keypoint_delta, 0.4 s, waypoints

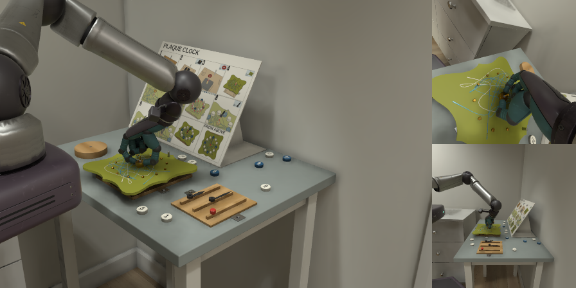R -179 472 1040, -1 100 -1, -94 0 33, 9, tips 18 30 107, 19 62 109, 6 45 63, -10 42 57, -22 42 51. Base. Camera 507, 1 37 93, 100 -2 0

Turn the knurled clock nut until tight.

R502501498481500491521500510t500505497i501490495m500500500r500502499l500500500 B500500500
